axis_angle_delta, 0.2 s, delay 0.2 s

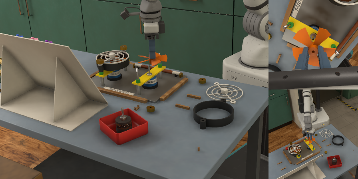R 510 -142 132, 1 0 -100, -68 -73 0, 20. Base. Camera 1481 894 699, -58 -68 -44, -74 67 -7

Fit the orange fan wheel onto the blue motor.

position: 0.8 -0.9 -0.3; rotation: -0.07 -0.08 -0.99 0.1; gripper: 0.0
base: 0.0 0.0 0.0
